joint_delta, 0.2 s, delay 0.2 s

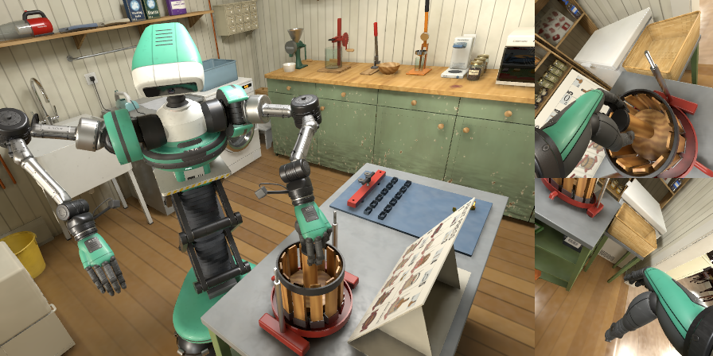R joints 24 116 -48 135 -119 20 -141, 367 -346 136, 0 -1 -100, 96 26 0, 96, tips 15 -12 123, 21 105 125, 4 106 125, -12 107 122, -28 104 102. L joints 103 36 -103 80 71 -53 46, 653 143 201, 0 0 -100, -99 13 0, 33, tips 15 -23 124, 24 -70 125, 6 -71 125, -10 -42 56, -22 -41 51. Torso joints 258. Base. Camera 1194 -177 808, -80 33 -50, 44 89 -10

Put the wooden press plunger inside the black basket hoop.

R501501499501499499501500t500500500i500501500m500500500r500500500l500500500 L491501498501490507506485t501482495i499509498m499510497r500500500l501501500 B500500500
